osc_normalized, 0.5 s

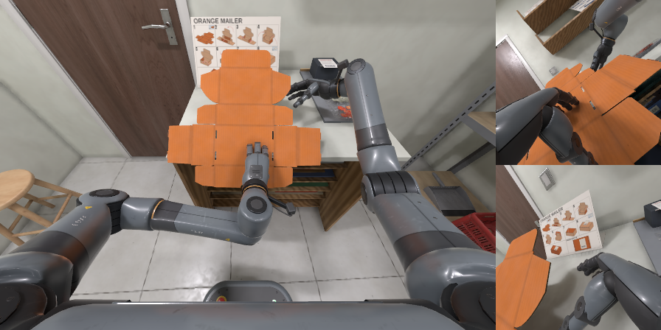R 747 -171 893, -12 87 -48, 99 9 -8, 96, tips 17 -14 121, 29 106 124, 6 109 124, -18 108 121. L 489 -42 793, 66 -3 -75, -75 3 -66, 96, tips 17 14 121, 29 -107 123, 6 -109 123, -18 -108 120. Base. Head 0 50. Camera 126 -1 1227, 64 0 -77, 0 -100 0

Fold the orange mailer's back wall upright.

[-0.034, 0.519, 0.030, 0.290, 0.038, 0.150, -1.00, 0.000, 0.000, 0.000, 0.000, 0.000, 0.000, 0.000, 0.000, 0.000, 0.000, 0.000, 0.000, 0.000, 0.000, 0.000, 0.000, 0.000, 0.000, -1.00, 0.000, 0.000, 0.000, 0.000, 0.000, 0.000, 0.000, 0.006, 0.005, 0.000, 0.000, 0.000, 0.000, 0.000, 0.000, 0.000, 0.000]
